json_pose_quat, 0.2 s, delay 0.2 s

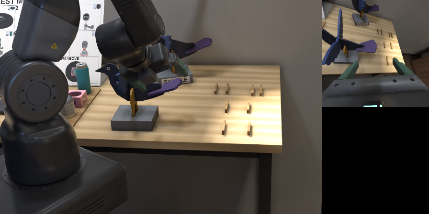R 424 -4 168, 73 14 -67, 48 -80 36, 102. Base. Camera -458 -811 633, 67 62 -41, 66 -75 -6
{"arm": {"position": [0.424, -0.004, 0.168], "rotation": [0.063, 0.860, 0.307, 0.403], "gripper": 0.102}, "base": [0.000, 0.000, 0.000]}

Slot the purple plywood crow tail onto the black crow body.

{"arm": {"position": [0.426, -0.008, 0.174]}}
